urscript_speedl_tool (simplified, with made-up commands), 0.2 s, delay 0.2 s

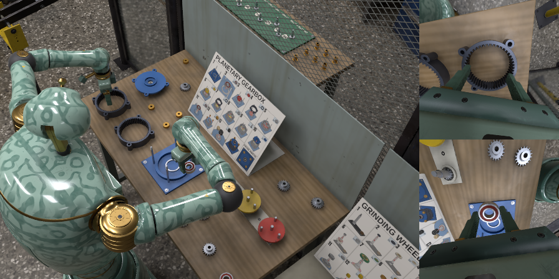R -77 1371 921, 1 100 -1, -73 0 -69, 46. L -436 1439 1329, -1 100 0, -23 0 97, 80. Base. Camera 1511, 0 80 60, 100 0 0

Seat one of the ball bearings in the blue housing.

right: speedl(in_tool([-0.149, -0.003, 0.092, -0.01, -0.02, 0.16]), a=5)
right: rq_move(173)
left: speedl(in_tool([0.000, 0.000, 0.000, 0.00, 0.00, 0.00]), a=5)
left: rq_move(70)
set_base([0.000, 0.000, 0.00])
